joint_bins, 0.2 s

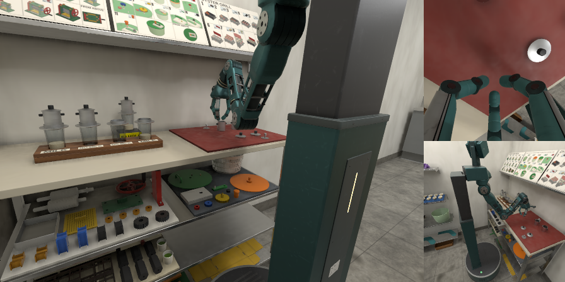R joints 19 27 120 20 -110 164, 490 -102 115, 0 0 -100, -98 -19 0, 21, tips 0 -19 152, 16 9 152, -16 9 152. Torso joints 636. Base. Camera -342 496 266, 80 -54 -26, -55 -84 3

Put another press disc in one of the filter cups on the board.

152 125 128 132 129 123 36 128 128 128 128 128 128 128 128 128 128 128 128 128
